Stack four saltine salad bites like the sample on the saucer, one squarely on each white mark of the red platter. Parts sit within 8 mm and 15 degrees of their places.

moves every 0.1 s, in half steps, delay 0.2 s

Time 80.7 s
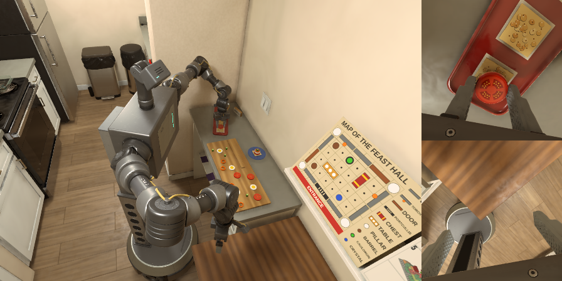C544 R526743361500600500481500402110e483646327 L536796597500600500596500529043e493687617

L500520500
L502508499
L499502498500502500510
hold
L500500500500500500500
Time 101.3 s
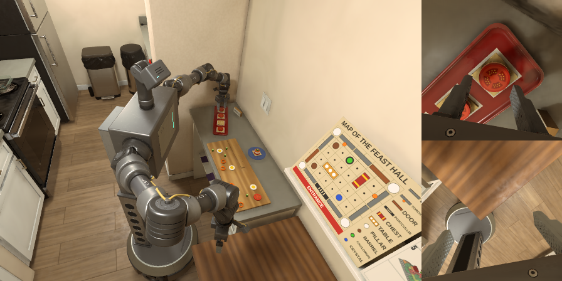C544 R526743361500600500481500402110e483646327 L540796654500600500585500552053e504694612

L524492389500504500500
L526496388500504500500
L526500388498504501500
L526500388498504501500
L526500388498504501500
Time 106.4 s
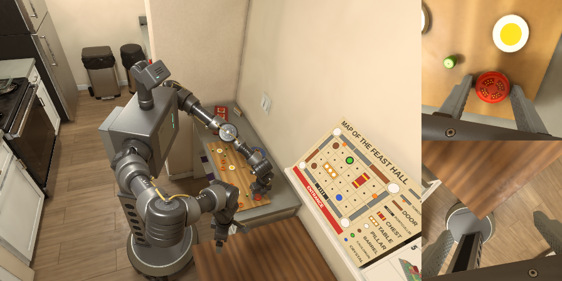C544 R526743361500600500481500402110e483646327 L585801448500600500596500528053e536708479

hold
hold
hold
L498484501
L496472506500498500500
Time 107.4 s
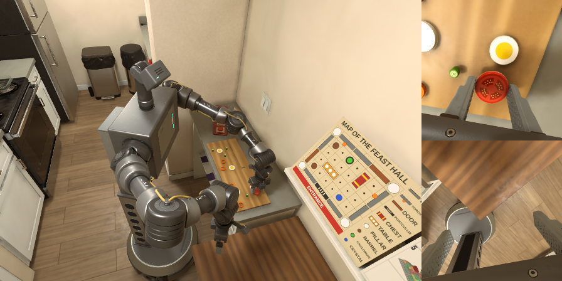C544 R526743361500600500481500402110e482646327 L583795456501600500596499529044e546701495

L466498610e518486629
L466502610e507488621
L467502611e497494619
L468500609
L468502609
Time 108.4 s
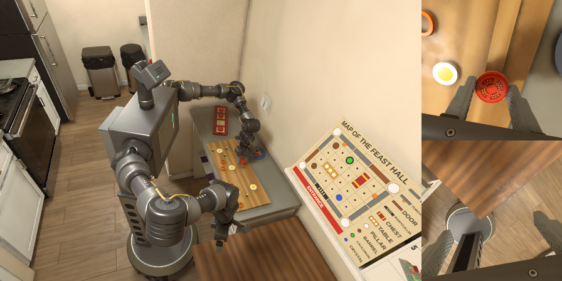C544 R526743361500600500481500402110e483646327 L567793512500600500596500529044e548696560

L468500609
L468500609
L469500606
L468500609
L468500609e432482575
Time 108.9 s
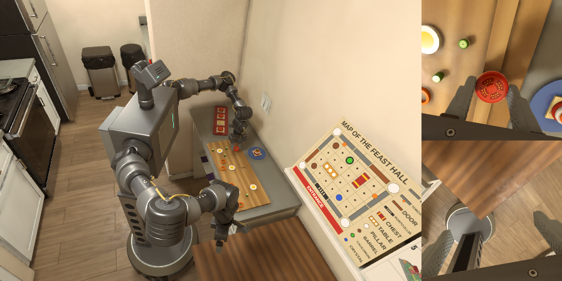C544 R526743361500600500481500402110e483646327 L559793540500600500596500529044e535694584

L470500608e434482565
L469500606
L467500607
L467500607
L470500608
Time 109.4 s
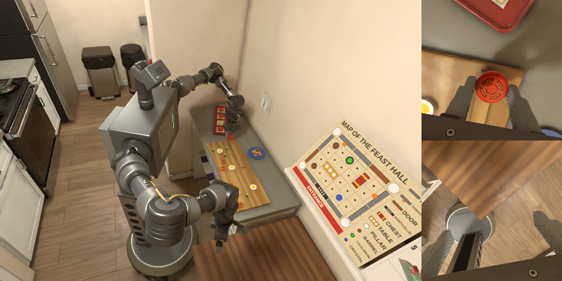C544 R526743361500600500481500402110e483646327 L551793569500600500596500529044e517690604

L470500608
L470500608
L469502606
L471504601
L474506593
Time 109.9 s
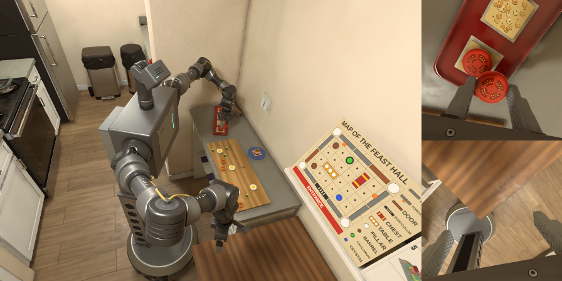C544 R526743361500600500481500402110e483646327 L543793597500600500596500529044e499687615

L478508575
L484508554
L492504528
hold
hold
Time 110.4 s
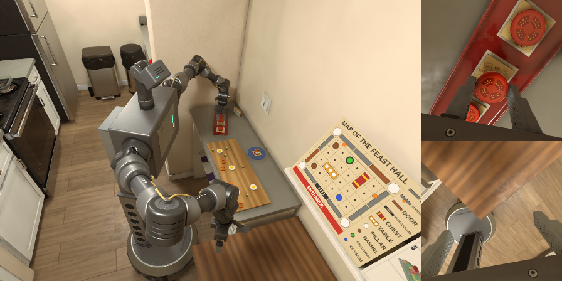C544 R526743361500600500481500402110e483646327 L537795616500600500596500529044e489686619

hold
hold
L500500500
L500502500
L500516500
L500528500
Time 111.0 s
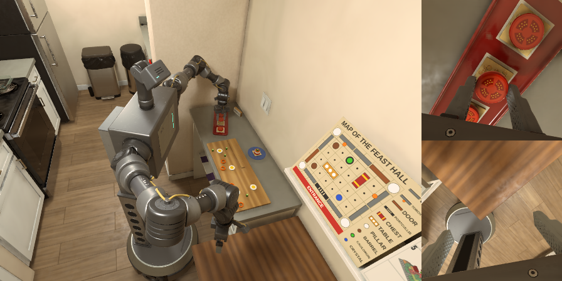C544 R526743361500600500481500402110e483646327 L537795617500600500596500529044e489686619

L500530500
L500524500
L500514500
L498506501500500500510
hold
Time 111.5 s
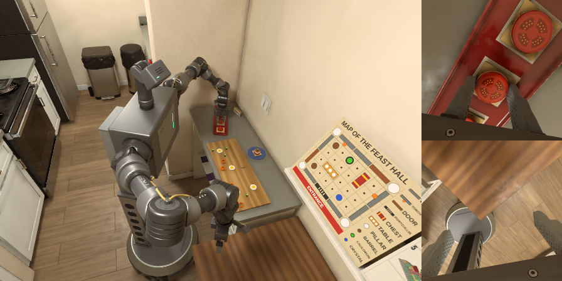C544 R526743361500600500481500402110e483646327 L537801617500600500596500529044e492688618

hold
hold
hold
hold
L500484500
L500470496
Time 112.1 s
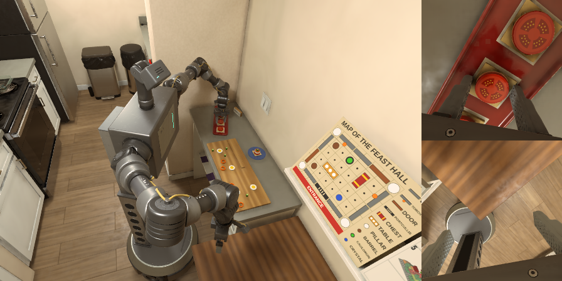C544 R526743361500600500481500402110e483646327 L537802617500600500596500529054e492689617

L504464471
L506470444500500500494
L511478417
L513484398
L515492388e543502484
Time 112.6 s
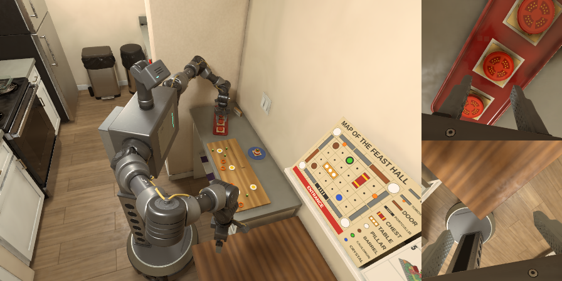C544 R525743361500600500481500402110e483646327 L537795611500600500596500529054e490687618

L515498388e556500478
L515500388
L513500389
L513500389
L514500391
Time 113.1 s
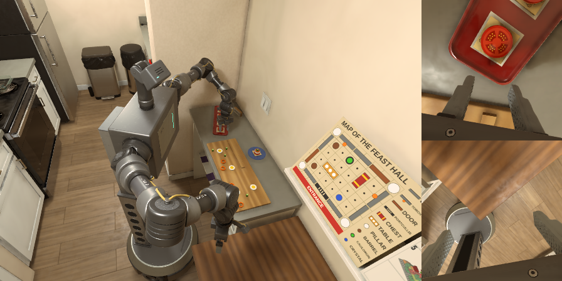C544 R526743361500600500481500402110e483646327 L541793584500600500596500529048e502688613

L513500389
L513500389
L515500388
L515500388e577512421
L513500389e573512416
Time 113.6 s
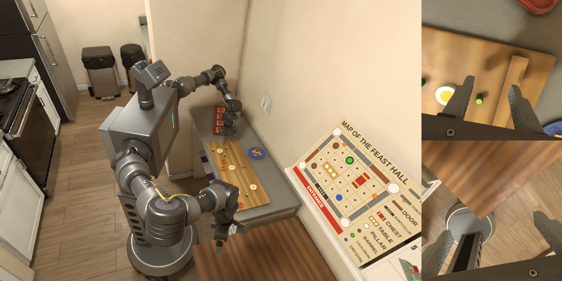C544 R526743361500600500481500402110e483646327 L545793552500600500596500529048e521692600

L513498389e568508412
L513500389
L514498391
L512500396
L510500406
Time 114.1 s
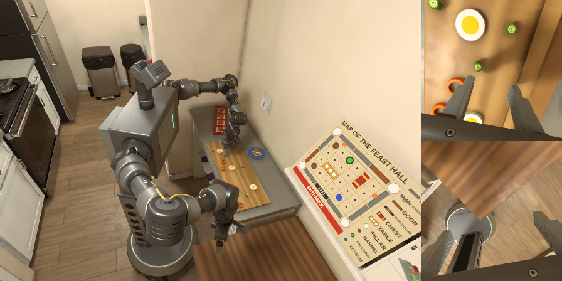C544 R526743361500600500481500402110e483646327 L549793523500600500596500529048e540695578

L508500425
L506498444
L503500470
hold
hold
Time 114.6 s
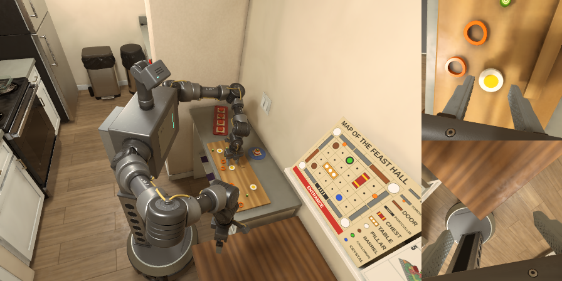C544 R526743361500600500481500402110e483646327 L551793503500600500596500529048e548698557

hold
hold
L500518500
L500534500
L501538502
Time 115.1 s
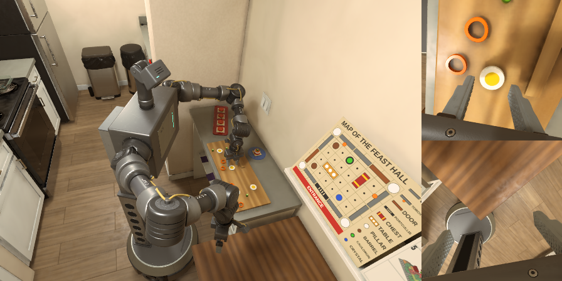C544 R526743361500600500481500402110e483646327 L551794502500600500596500529048e549698556

L501528502500502500497
L500518500500500500496
L499508498499500498500
L499502498499500498497
hold
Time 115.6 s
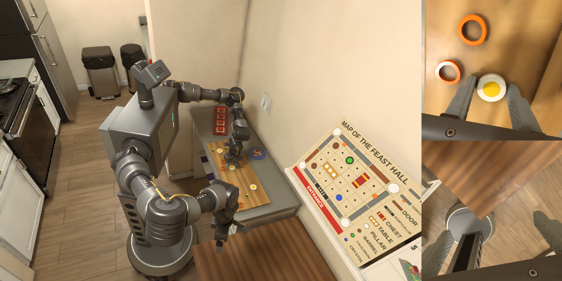C544 R526743361500600500481500402110e483646327 L551801502500600500596500529044e548703555

L500500500500500500497
hold
hold
hold
L500484500
L500470504
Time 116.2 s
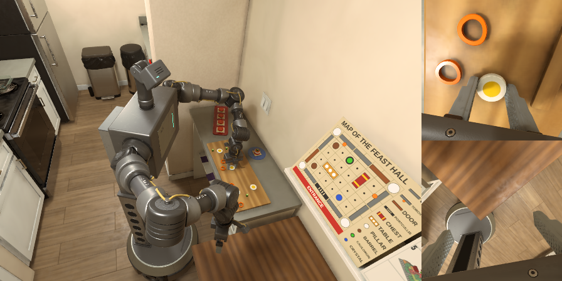C544 R526743361500600500481500402110e483646327 L551801502500600500596500529038e548703555

L498466528
L496470555500498500500
L491478582
L489484601500496500500e465474588
L488492610
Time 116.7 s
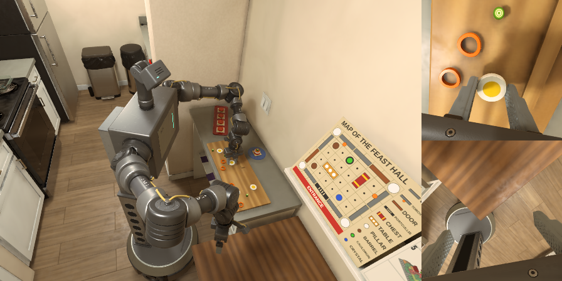C544 R526743361500600500481500402110e483646327 L551795507501600500596500529038e547699562

L489498607501498502500
L488500608501498502500
L488500608500496500500
L488500608500496500500
L488500610
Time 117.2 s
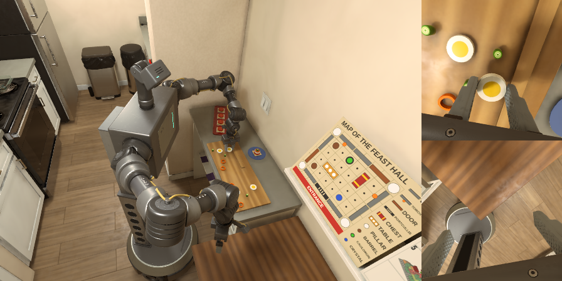C544 R526743361500600500481500402110e483646327 L548793535500600500595500531038e534694586

L489500607500498500500
L488500610500496500500
L488500608
L489500607502498499500
L489500607502496499500
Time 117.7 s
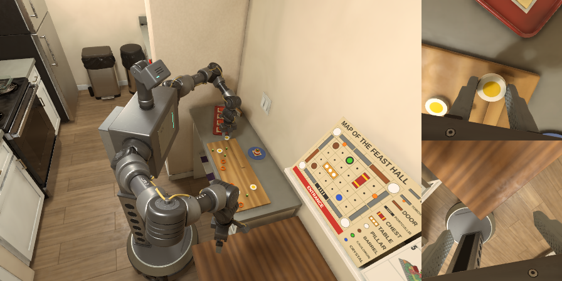C544 R526743361500600500481500402110e483646327 L545793566500600500594500534038e515691605

L489498607
L489498607500498500500
L489500607500498500500
L488500608500496500500
L488500608
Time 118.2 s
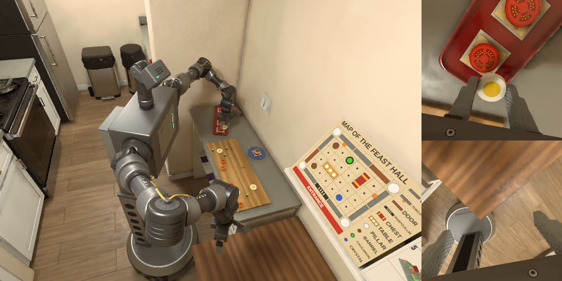C544 R526743361500600500481500402110e483646327 L542793594500600500593500536038e499688615

L489500607502496499500
L489500607
L490500600500498500500
L491498593500496500500
L493498574
